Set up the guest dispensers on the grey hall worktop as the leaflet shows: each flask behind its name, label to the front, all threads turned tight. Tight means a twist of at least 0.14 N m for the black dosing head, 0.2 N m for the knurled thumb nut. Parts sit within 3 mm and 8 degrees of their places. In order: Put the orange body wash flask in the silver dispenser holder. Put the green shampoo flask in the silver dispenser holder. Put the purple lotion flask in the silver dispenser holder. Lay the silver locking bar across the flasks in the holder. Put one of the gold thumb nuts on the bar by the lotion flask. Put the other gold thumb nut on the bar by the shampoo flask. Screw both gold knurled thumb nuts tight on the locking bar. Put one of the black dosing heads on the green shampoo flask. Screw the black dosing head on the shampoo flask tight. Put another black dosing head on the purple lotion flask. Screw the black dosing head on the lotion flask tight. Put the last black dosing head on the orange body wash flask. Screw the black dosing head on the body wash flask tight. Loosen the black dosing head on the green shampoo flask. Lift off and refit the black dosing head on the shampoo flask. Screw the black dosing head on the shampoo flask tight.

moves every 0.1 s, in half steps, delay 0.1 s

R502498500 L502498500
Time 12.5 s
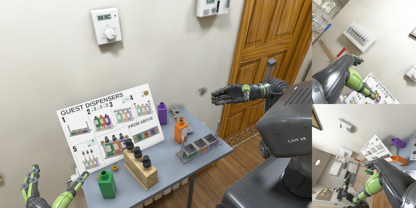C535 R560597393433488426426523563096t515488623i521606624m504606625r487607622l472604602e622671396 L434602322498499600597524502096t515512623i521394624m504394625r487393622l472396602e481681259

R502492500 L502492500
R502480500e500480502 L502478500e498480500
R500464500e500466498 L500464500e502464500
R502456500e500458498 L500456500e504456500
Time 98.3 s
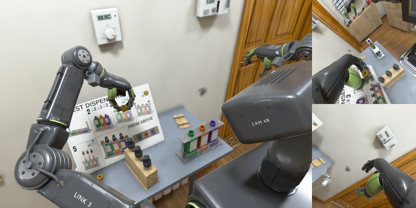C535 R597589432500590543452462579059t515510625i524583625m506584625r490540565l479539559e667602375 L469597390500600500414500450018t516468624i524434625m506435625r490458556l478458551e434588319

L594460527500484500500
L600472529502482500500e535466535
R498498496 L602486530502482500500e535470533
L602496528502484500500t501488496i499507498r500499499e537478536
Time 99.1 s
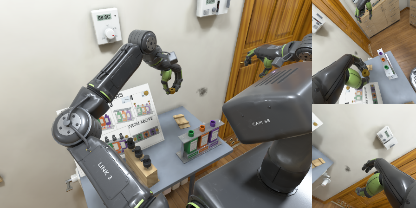C535 R597589432500590543452462579059t515510625i524583625m506584625r490540565l479539559e666602375 L513594404500600500429500430018t516467623i523434625m506435625r490457555l478458551e452576336

L596532527500484500500e556490541
L596536527502486498500e559494540
L594542527502486498500
L592544525502486500500
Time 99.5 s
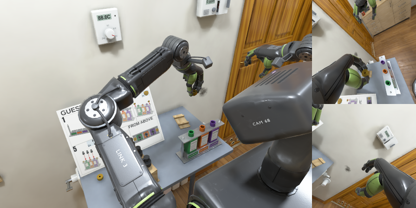C535 R597589432500590543452462579059t515510625i524583625m506584625r490540565l479539559e666602375 L535602411500600499437500422017t516467623i523434625m506436625r490457555l478458551e465575345

L590548524502486500500e571492533
L588552524502488500500t500485495e576486527
L586554524502490498500e576498527
L582558524500490498500e577518531
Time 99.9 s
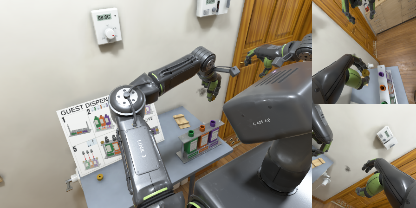C535 R597589432500590543452462579059t515510625i524583625m506584625r490540565l479539559e666601375 L555614418500600500445500417017t516467623i523434625m506436625r490457555l478458551e481573351

L568564520500492500500e567536530
L553568515502494500500
L528570507502496498500
L506568499
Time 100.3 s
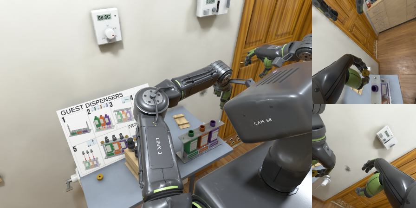C535 R598590432499590543452462579059t515510625i524583625m506584625r490540565l479539559e666601375 L567629422500600499449499414017t516467623i523434625m506436625r490457555l478458551e491581357

L496556496t500487496i499508498m500505498e497536510
L498540496t499490497i500507498m501504499e499538510
L500520496e501526506
L500504496e504510502
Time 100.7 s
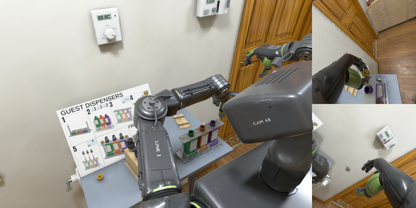C535 R597589432500590543452462579059t515510625i524583625m506584625r490540565l479539559e666601375 L567639422500600500449500414018t515468623i524434625m507435625r490457555l478458551e490588358

Le506504503
hold
hold
hold
hold
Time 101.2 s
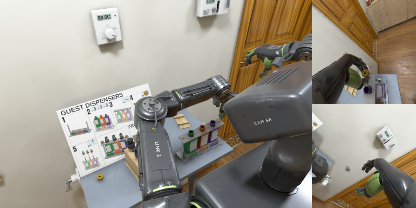C535 R597589432500590543452462579059t515510625i524583625m506584625r490540565l479539559e666601375 L567639421500600500449500414018t515468624i524434625m507435625r490457555l478458551e490588358

hold
R498498496 L496498496
hold
Lt502489497i498506499
hold
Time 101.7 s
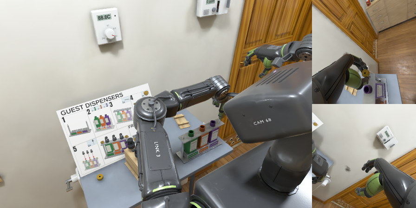C535 R597590432499590543452462579059t515510625i524583625m506584625r490540565l479539559e666601375 L567639421500600500449500414018t515468624i524434625m507435625r490457555l478458551e489588358

hold
L498498498
L496502498
L494506499
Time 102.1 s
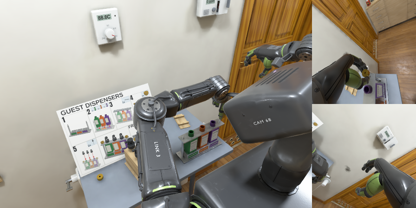C535 R597590432500590543452462579059t515510625i524583625m506584625r490540565l479539559e666601375 L567639421500600500449500414018t516468624i523434625m507435625r490457555l478458551e489588358

L494508499
L492508499
L492508497
L494508497
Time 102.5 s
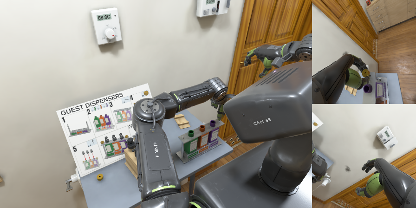C535 R597590432500590543452462579059t515510625i524583625m506584625r490540565l479539559e666601375 L565642422500600500449500414018t516468624i523434625m507435625r490457555l478458551e488590359

L498508498e504518504
L498508498e502524504
L498506496e504520504
L498498498t500487496i500507498m499506498e502504500
